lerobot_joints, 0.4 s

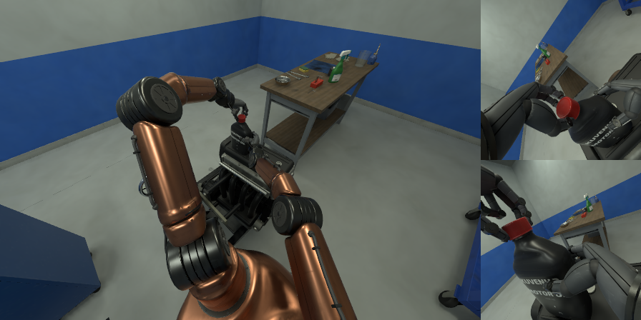R joints -47 98 6 38 3 -19 59, 498 489 1061, 0 97 -25, 100 0 -1, 48, tips 13 13 105, 18 73 106, 4 74 106, -11 74 102. L joints 65 24 35 84 -4 29 -42, 498 519 1158, 11 1 -99, -99 -4 -11, 28, tips 12 -20 104, 22 -63 106, 2 -58 105, -8 -36 47. Torso joints 217. Camera 34 55 1604, 46 46 -75, 71 -71 0
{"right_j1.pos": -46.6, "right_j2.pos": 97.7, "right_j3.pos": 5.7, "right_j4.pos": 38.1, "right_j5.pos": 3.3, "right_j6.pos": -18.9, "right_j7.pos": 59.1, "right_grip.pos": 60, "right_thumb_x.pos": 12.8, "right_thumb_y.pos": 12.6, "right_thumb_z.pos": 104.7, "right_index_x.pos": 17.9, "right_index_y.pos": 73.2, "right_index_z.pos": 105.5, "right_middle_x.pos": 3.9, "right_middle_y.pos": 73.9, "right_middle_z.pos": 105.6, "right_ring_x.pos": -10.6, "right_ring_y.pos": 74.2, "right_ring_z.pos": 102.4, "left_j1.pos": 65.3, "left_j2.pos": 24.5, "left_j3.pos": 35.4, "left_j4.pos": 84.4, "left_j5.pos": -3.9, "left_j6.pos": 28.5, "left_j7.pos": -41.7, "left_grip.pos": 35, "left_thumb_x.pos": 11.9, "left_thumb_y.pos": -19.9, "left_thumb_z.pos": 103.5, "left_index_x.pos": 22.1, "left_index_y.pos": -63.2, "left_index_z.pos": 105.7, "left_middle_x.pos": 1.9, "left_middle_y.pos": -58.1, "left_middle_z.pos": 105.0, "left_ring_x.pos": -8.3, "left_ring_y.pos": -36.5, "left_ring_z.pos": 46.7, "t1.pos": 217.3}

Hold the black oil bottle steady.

{"right_j1.pos": -46.5, "right_j2.pos": 97.6, "right_j3.pos": 5.6, "right_j4.pos": 38.3, "right_j5.pos": 3.4, "right_j6.pos": -18.9, "right_j7.pos": 59.1, "right_grip.pos": 42, "right_thumb_x.pos": 16.4, "right_thumb_y.pos": 56.7, "right_thumb_z.pos": 85.8, "right_index_x.pos": 17.0, "right_index_y.pos": 46.5, "right_index_z.pos": 101.0, "right_middle_x.pos": 3.3, "right_middle_y.pos": 58.2, "right_middle_z.pos": 102.5, "right_ring_x.pos": -10.5, "right_ring_y.pos": 68.2, "right_ring_z.pos": 102.1, "left_j1.pos": 66.6, "left_j2.pos": 41.3, "left_j3.pos": 47.5, "left_j4.pos": 57.9, "left_j5.pos": -4.9, "left_j6.pos": 62.8, "left_j7.pos": -72.5, "left_grip.pos": 17, "left_thumb_x.pos": 16.7, "left_thumb_y.pos": -58.9, "left_thumb_z.pos": 83.6, "left_index_x.pos": 17.7, "left_index_y.pos": -38.0, "left_index_z.pos": 97.7, "left_middle_x.pos": 4.0, "left_middle_y.pos": -38.7, "left_middle_z.pos": 96.1, "left_ring_x.pos": -8.2, "left_ring_y.pos": -36.5, "left_ring_z.pos": 46.6, "t1.pos": 217.3}
